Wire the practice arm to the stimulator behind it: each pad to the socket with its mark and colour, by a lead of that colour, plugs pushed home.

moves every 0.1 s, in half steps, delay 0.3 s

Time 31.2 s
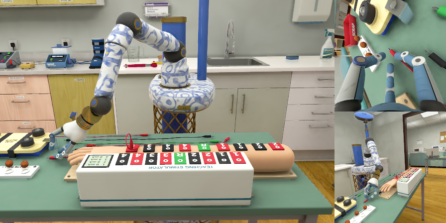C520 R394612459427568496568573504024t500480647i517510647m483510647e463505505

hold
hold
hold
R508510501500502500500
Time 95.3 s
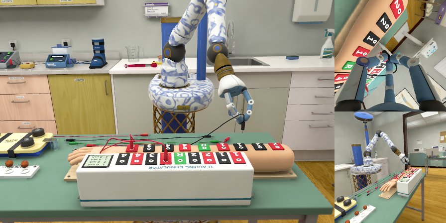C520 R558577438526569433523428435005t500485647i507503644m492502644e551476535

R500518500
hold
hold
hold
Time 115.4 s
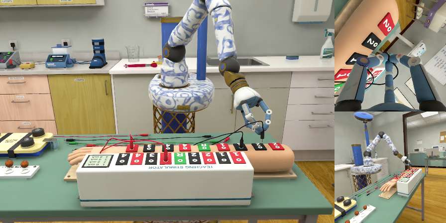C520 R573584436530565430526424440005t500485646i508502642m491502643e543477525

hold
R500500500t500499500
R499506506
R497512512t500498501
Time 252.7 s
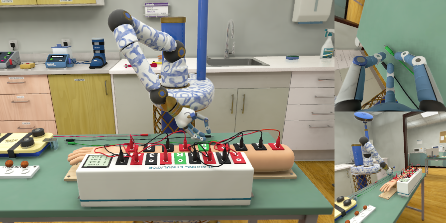C520 R536615491573568500432573500024t500480647i517510647m483510647e453504515

R510504498
R519506497
R523508497500498500500
R520508498
R512510498
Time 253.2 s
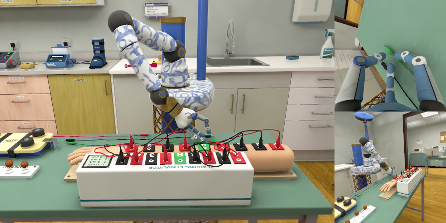C520 R537616491573568500432573499024t500480647i517510647m483510647e453505513

R503512499
R500512500
R500510500
R500508500
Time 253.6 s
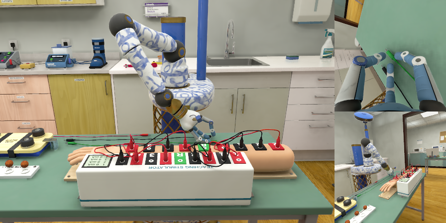C520 R541618490573568501432573499024t500480647i517510647m483510647e454508511

R500508500
hold
Ri500503501
Rm500504501
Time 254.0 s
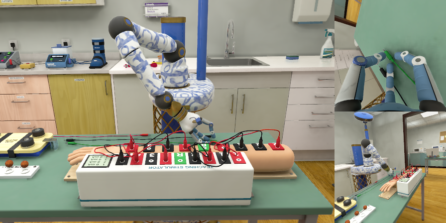C520 R541620490573568501432573499023t500480647i517508646m483508646e454510510

Ri500504501
Rt500505500i493499501m507499501
Ri488496495m512496495
Rm510496495
Rt500501500m507497496
Ri495499498
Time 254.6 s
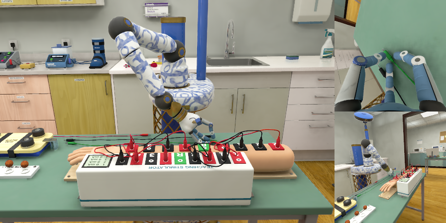C520 R541620490573568501432573499016t500483647i514506646m486506646e454510510

Ri495499498m506499498
Ri494498498m507499498
Ri493498497m507499497
Ri492498497m507499497
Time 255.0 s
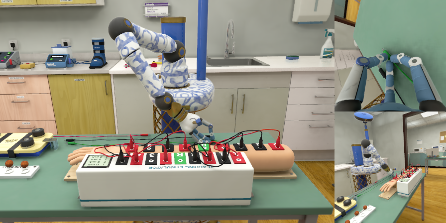C520 R541620490573568501432573499006t500485647i508504643m492503643e454511510

Rm507499497
hold
hold
R500484500
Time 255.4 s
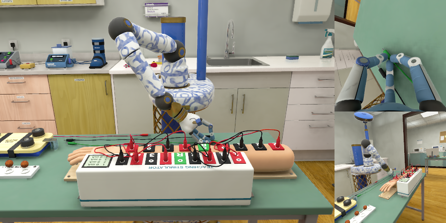C520 R541620490573568501432573499005t500485647i508503643m492503643e454511510

R500466500
R498444495501494503500
R495430487501486507500
R491430475497472516500
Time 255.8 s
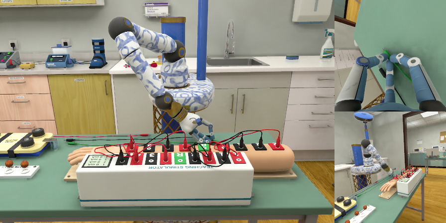C520 R541618490573568501432573499005t500485647i508503644m492503644e455507511

R490434463496458524500
R490442458495452526500
R490448458493452527500
R487454460488454528500e569468506
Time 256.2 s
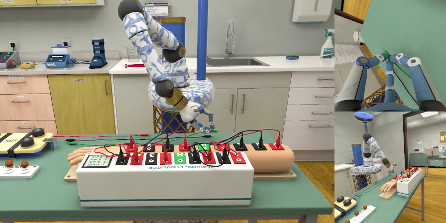C520 R539604487566575510426566487005t500485647i508503644m492503644e475486513

R487458460486454527500
R487462460484454526500
R489464460480454526500
R491466461476456525500
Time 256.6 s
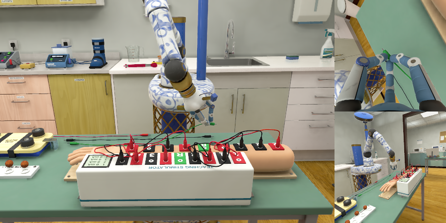C520 R535592477540588524425547453005t500485647i508503644m492503644e491478514

R491466461475456522500
R490468463473456521500
R491470461472458520500
R492470464469460517500
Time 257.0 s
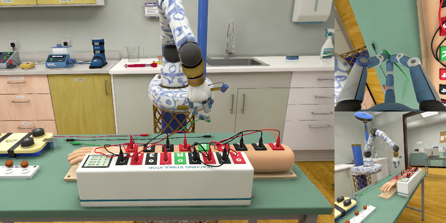C520 R532586470518596520437527427005t500485647i508503644m492503644e500474517

R492472464467460516500
R492474464463462515500
R492478462460464511500
R492480462459466509500
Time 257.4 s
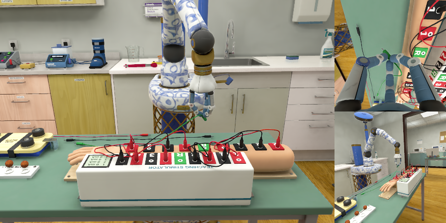C520 R529579461501600501461501408005t500485647i508503644m492503644e505469522

R493482460457466508500
R495484461455468504500
R496488463456472501500
R499494471465480500500
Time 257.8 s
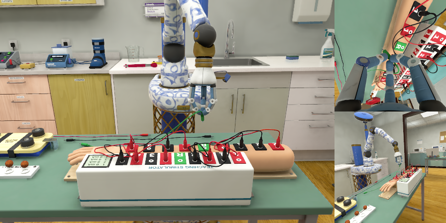C520 R527574452496596472488471405005t500485647i507503644m492503644e507465530

R502502481477488499500
R501508487481492498500
R498506488484494497500e584508508
R501500487484492497500
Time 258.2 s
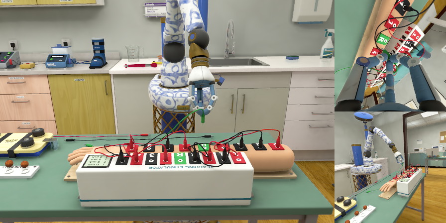C520 R527573443504583445506445417005t500485647i507503644m492503644e512463533

R501506483479492498500
R500518474470492498500
R498530473470494500500e603564468
R496540483480496500500e574560464
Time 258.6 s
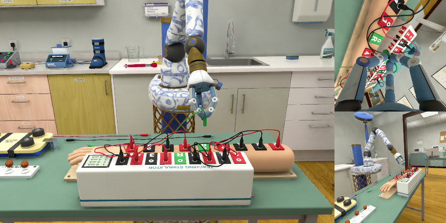C520 R528574440510575435509434425005t500485647i507503644m492503644e530466534

R495542496e543544471
R496532500
R497518501
R500508500
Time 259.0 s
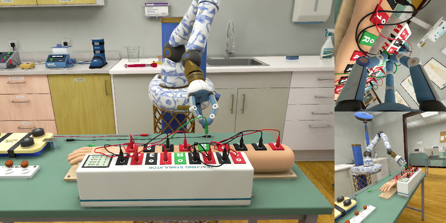C520 R528582436513565426511424435005t500485647i507503644m492503644e546478527

hold
hold
hold
hold
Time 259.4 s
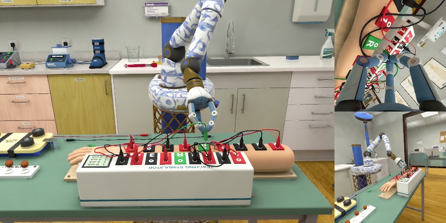C520 R528584436513565425511424436005t500485647i507503644m492503644e547480526

Rt500496500i488495492m512495492
hold
Rm512496493
Ri489498494m511499494
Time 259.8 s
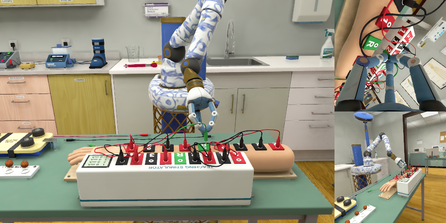C520 R528584436513565425511424436005t500485647i507503644m492503644e547480526

hold
Ri490499495m510500495
hold
hold
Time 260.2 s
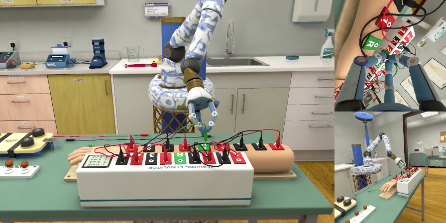C520 R528584436513565425511424436006t500481647i507500642m493500642e547480526

hold
R501508509
R499514517
R498512510
R496510498
R495508491
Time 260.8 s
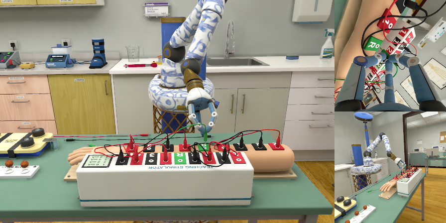C520 R528586438513565425511424436006t500481647i507500642m493500642e548481526

R497508492
R500510496
R502510496
hold
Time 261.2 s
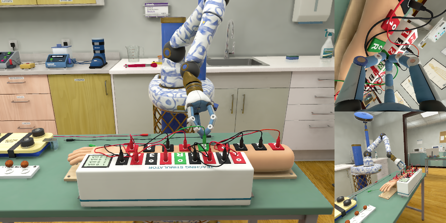C520 R527588437513565425511424435006t500481647i507500642m493500642e549483523

R500502500
hold
hold
hold
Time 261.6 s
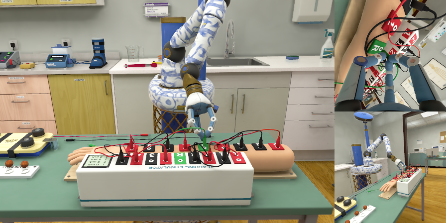C520 R528589437513565425511424436006t500481647i507501642m493501642e549484523

R502506501514500502500
R503510499526500505500
R500510500529500504500
R500510500529500504500
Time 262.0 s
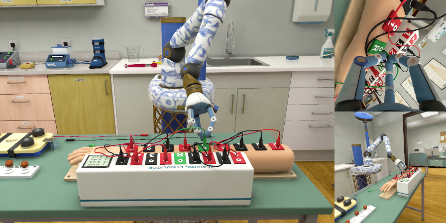C520 R528590437512568428511427433006t500481647i507501643m493501642e548482523

R502516505533500503500
R503510499529500504500i490495494m511495494e407478478
R501506494520498504500m512492492e475500487
R501510498518500503500m512493493
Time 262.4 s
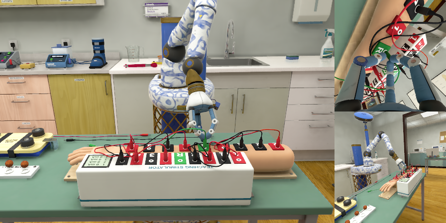C520 R528591438510582444513443419010t500481647i507505644m492506644e532476520

R500512504515500504500i489497494m511495494
Ri489496494
R500512504504500500500
hold
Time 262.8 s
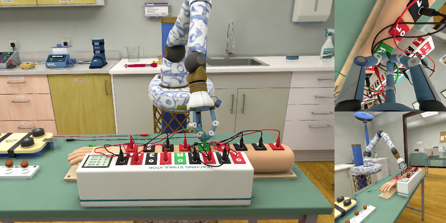C520 R528591436507588453515453413009t500481647i508504643m492505643e532476519

Ri501501500m499500500
R501510503t500499500i512507504m488506504
R502506501i514508504m486507504
R501500498
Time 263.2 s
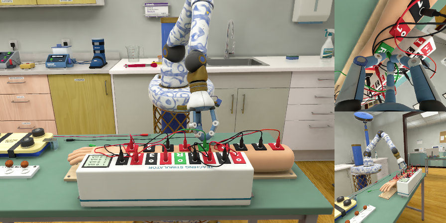C520 R528591437508588454515453413009t500481647i508504644m492505643e533476519

R499494502i503502501m498501501
R499494502i498499500m502499500
R500494500i497498499
R500488500
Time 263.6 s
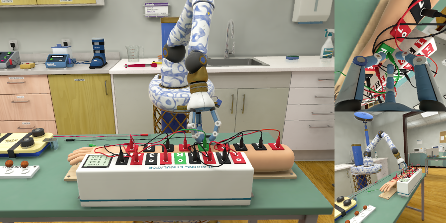C520 R528591437508589455515454412029t500480647i520512647m480511647e533477520

R500478500
R500464500
R500452500
R499452502
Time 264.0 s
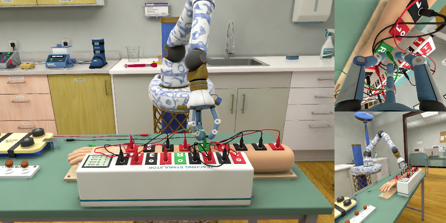C520 R528588437508589455514454412025t500480647i518510647m482510647e534476521

R499460502
R500472500
R500482500
R500492500
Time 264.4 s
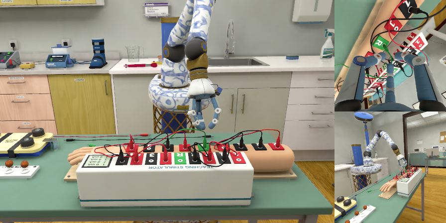C520 R528579437508589455515454412025t500480647i518510647m482510647e536472527

hold
hold
R501490498504502502500
R501480498508502501500
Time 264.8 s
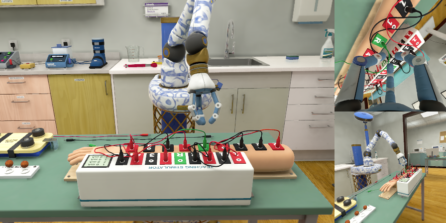C520 R528577437508589455514454412025t500480647i518510647m482510647e536472528

R503474499516504503500
R498472499520508504500
R499470497524508504500
R499468497524508504500
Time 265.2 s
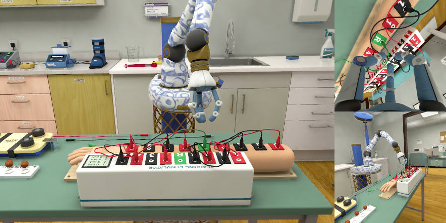C520 R528573437506592461513460409025t500480647i518510647m482510647e540473529

R498464499516506503500e524522491
R500464500508504501500e524516500
R502470501e517508501
R501480498e510504502
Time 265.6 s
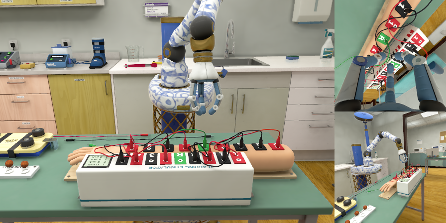C520 R527566437502597475509475404025t500480647i518510647m482510647e545478526

hold
R500498500
hold
hold
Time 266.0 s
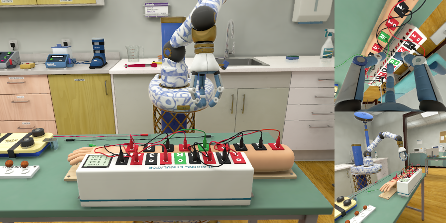C520 R528561437502597476508476403025t500480647i518510647m482510647e548479527

R499500502
R493504506502496501500
R483510510504492502500
R471520518506488502500
R459528524507484505500
R451534529507478505500e490500489
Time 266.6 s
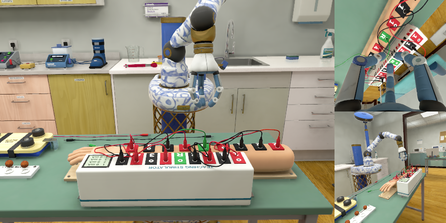C520 R526563438502597478511478403025t500480647i518510647m482510647e547479527

R446538520502476505500e487502486
R442540488487476505500e478502480
R434536450468482508500e472504475
R417526425457490514500e469506471
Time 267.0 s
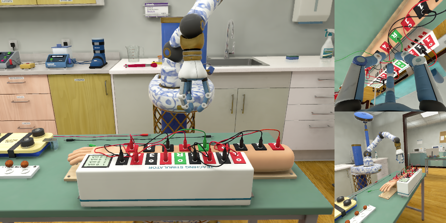C520 R516570443501598481526482405025t500480647i518510647m482510647e544478524

R393518424453498523500e465508470
R362514441456508536500e461506470
R334510472466518549500e456506470
R313508509479526559500e451504472
